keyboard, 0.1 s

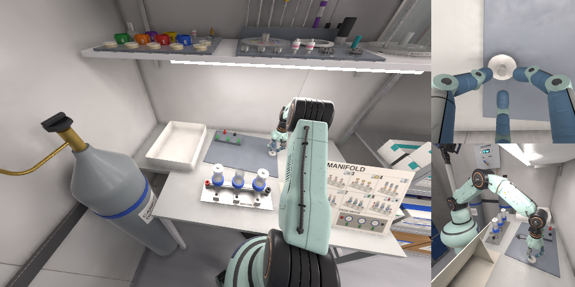R 376 660 644, -1 100 0, -78 -1 63, 31, tips 0 -24 146, 20 12 146, -21 12 146. Base. Camera 724, 0 69 72, 100 0 0

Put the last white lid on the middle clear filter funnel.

> f4 w1 x1
